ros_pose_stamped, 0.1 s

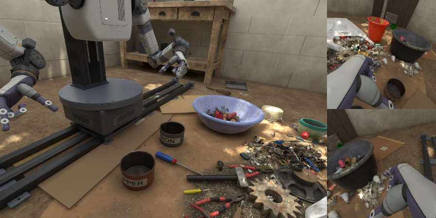R 267 -464 352, 79 6 -61, 4 -100 -4, 72, tips 15 -12 123, 15 106 124, 6 44 75, -10 40 66, -21 39 60. L 409 32 403, -26 -73 -63, -94 33 0, 72, tips 15 12 123, 15 -106 124, 6 -44 75, -10 -40 66, -21 -39 60. Base. Camera 764 -628 577, -45 79 -42, 86 51 5
right_pose: {position: {x: 0.2669, y: -0.4642, z: 0.3525}, orientation: {x: -0.897, y: -0.007, z: -0.441, w: 0.028}}
right_gripper: {position: 0.0719}
right_thumb: {thumb_x: 0.0151, thumb_y: -0.0123, thumb_z: 0.1230}
right_index: {index_x: 0.0154, index_y: 0.1055, index_z: 0.1238}
right_middle: {middle_x: 0.0059, middle_y: 0.0437, middle_z: 0.0747}
right_ring: {ring_x: -0.0097, ring_y: 0.0402, ring_z: 0.0664}
right_little: {little_x: -0.0210, little_y: 0.0389, little_z: 0.0600}
left_pose: {position: {x: 0.4092, y: 0.0320, z: 0.4029}, orientation: {x: 0.522, y: -0.737, z: 0.248, w: 0.351}}
left_gripper: {position: 0.0719}
left_thumb: {thumb_x: 0.0151, thumb_y: 0.0123, thumb_z: 0.1230}
left_index: {index_x: 0.0154, index_y: -0.1055, index_z: 0.1238}
left_middle: {middle_x: 0.0060, middle_y: -0.0436, middle_z: 0.0746}
left_ring: {ring_x: -0.0097, ring_y: -0.0403, ring_z: 0.0664}
left_little: {little_x: -0.0214, little_y: -0.0387, little_z: 0.0596}
base: {forward: 0.0000, left: 0.0000, turn_left: 0.000}

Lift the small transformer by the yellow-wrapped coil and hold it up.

right_pose: {position: {x: 0.2676, y: -0.4649, z: 0.3516}, orientation: {x: -0.895, y: 0.008, z: -0.444, w: 0.041}}
right_gripper: {position: 0.0680}
right_thumb: {thumb_x: 0.0151, thumb_y: -0.0083, thumb_z: 0.1240}
right_index: {index_x: 0.0154, index_y: 0.1015, index_z: 0.1248}
right_middle: {middle_x: 0.0060, middle_y: 0.0437, middle_z: 0.0746}
right_ring: {ring_x: -0.0098, ring_y: 0.0402, ring_z: 0.0662}
right_little: {little_x: -0.0208, little_y: 0.0390, little_z: 0.0600}
left_gripper: {position: 0.0680}
left_thumb: {thumb_x: 0.0151, thumb_y: 0.0083, thumb_z: 0.1240}
left_index: {index_x: 0.0154, index_y: -0.1015, index_z: 0.1248}
left_middle: {middle_x: 0.0060, middle_y: -0.0436, middle_z: 0.0745}
left_ring: {ring_x: -0.0098, ring_y: -0.0406, ring_z: 0.0665}
left_little: {little_x: -0.0206, little_y: -0.0388, little_z: 0.0600}
base: {forward: 0.0000, left: -0.0002, turn_left: 0.000}
